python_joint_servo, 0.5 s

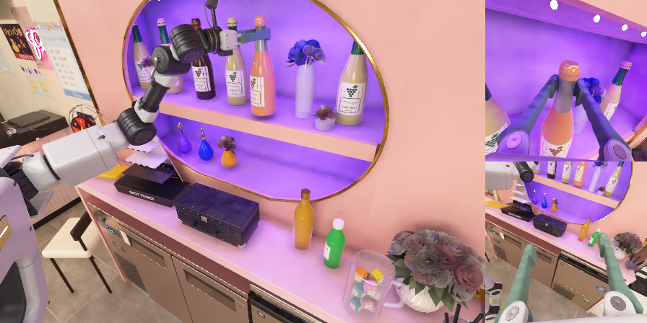R joints 21 69 32 123 -59 38 -119, 423 -330 413, 40 89 -21, 87 -31 38, 124. L joints 107 25 -35 67 -19 -69 -130, 824 417 713, 93 36 -3, 36 -93 0, 29. Torso joints 572. Camera 583 -468 843, 14 83 -55, 98 -21 -7
right.servo_j([0.366, 1.197, 0.566, 2.151, -1.036, 0.658, -2.084])
right.gripper.move(0.124)
left.servo_j([1.873, 0.434, -0.606, 1.171, -0.338, -1.207, -2.262])
left.gripper.move(0.029)
torso.move(0.572)

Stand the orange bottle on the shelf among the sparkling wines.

right.servo_j([0.358, 1.192, 0.576, 2.152, -1.043, 0.660, -2.087])
left.servo_j([1.899, 0.457, -0.700, 1.093, -0.266, -1.175, -2.251])
left.gripper.move(0.001)
